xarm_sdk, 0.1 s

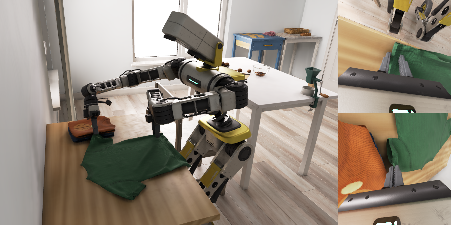R 522 -203 49, 5 56 -83, 2 83 56, 3. L 236 -124 14, -4 6 -100, -1 100 6, 24. Base. Camera 803 1041 710, -44 -80 -41, -88 47 3
right.set_servo_cartesian([521.7, -203.1, 49.3, 146.0, 1.7, 177.6])
right.set_gripper_position(20)
left.set_servo_cartesian([236.2, -123.7, 13.8, 176.3, -2.2, -179.1])
left.set_gripper_position(185)
base.move(0.0, 0.0, 0.0)

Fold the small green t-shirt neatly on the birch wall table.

right.set_servo_cartesian([521.7, -203.2, 49.2, 145.9, 1.7, 177.5])
right.set_gripper_position(9)
left.set_servo_cartesian([236.2, -119.8, 12.8, 176.1, -2.2, -179.1])
left.set_gripper_position(131)
base.move(-0.1, 0.0, 0.0)
